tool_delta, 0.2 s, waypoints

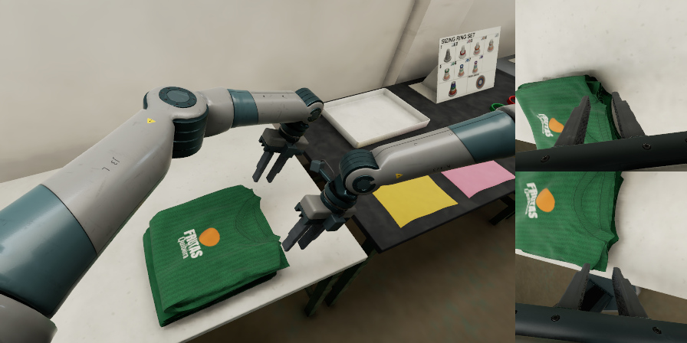R 94 600 289, -40 91 -14, 86 42 29, 40. L 16 599 510, -40 91 -14, 86 42 30, 40. Base. Head 0 48. Camera 736, 0 75 67, 100 0 0

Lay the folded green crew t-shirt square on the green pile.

R495494468493500499500 L506494469493500500500 B500500500
